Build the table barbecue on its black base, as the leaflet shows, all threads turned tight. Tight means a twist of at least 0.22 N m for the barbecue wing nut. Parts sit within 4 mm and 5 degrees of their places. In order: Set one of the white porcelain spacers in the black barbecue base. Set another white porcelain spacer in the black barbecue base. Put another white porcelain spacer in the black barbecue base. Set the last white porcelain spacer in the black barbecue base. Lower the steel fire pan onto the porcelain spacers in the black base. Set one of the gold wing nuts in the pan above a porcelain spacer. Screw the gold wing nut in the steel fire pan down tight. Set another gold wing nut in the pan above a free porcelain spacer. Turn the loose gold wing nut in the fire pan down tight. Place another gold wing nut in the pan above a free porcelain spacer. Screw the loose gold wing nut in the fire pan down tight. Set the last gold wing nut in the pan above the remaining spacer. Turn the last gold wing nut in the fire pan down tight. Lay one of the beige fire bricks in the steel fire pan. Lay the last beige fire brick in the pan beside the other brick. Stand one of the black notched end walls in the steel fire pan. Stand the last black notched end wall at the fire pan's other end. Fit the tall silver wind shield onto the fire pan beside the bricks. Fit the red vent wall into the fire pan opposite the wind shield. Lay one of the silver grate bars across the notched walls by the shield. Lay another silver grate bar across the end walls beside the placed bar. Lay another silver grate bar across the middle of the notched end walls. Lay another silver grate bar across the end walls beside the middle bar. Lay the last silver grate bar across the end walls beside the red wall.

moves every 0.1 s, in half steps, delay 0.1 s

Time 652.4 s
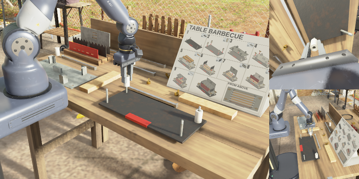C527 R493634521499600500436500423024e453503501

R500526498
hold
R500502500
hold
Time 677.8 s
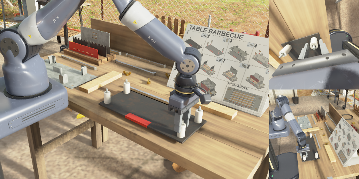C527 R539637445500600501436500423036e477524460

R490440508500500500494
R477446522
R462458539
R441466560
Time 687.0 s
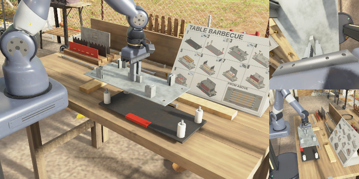C527 R503619495498600501437499422012e446496486

R564502445
R550506455
R530512471
R516512489
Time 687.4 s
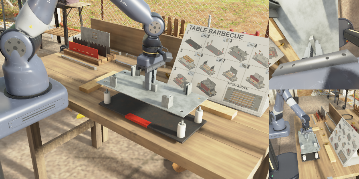C527 R516623484498600500437499423012e456502481

R504504499
hold
hold
hold
hold
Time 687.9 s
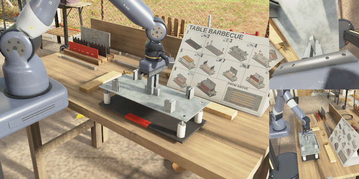C527 R517625483499600500437499423012e460504481

hold
R496486501
hold
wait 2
R494486497
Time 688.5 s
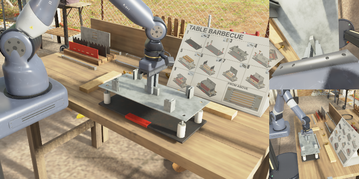C527 R517625483499600500437499423012e459504481

R493486495500500498500
R494496497
R496504499
R498506500
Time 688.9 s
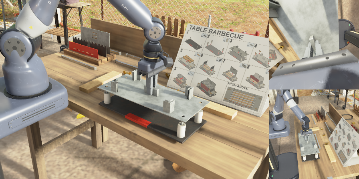C527 R516626483500600500437500423012e459503480

R498504500
R498502500
R498502500
R498500500
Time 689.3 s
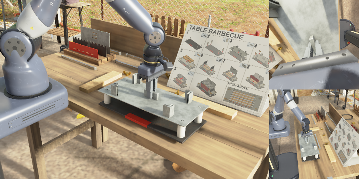C527 R516630483500600500437500423012e461505480

R498498500
R498496500
R498496500
hold
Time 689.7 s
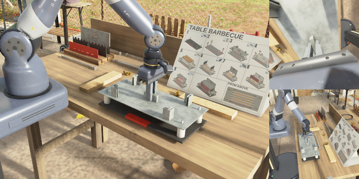C527 R516632483499600501437500423012e463506480

hold
R496492501
R496490501
hold
R496490499
R496490497
R498490498
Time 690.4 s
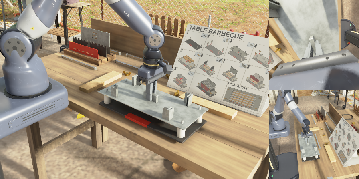C527 R516632483499600500437500423012e463506480

hold
R500490500
hold
R502490502
R500490502
hold
R496490501502500500500
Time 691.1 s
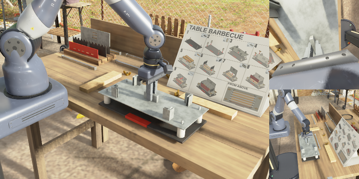C527 R516632483500600500436500423012e463507481

hold
R496490499
R496492497
hold
R498492500
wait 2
R496490499
R496486499
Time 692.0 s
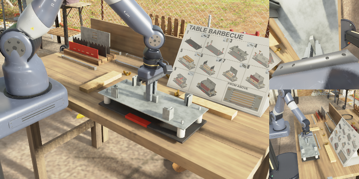C527 R516632483500600500437500423012e463507481

hold
R498486498
R500488498
hold
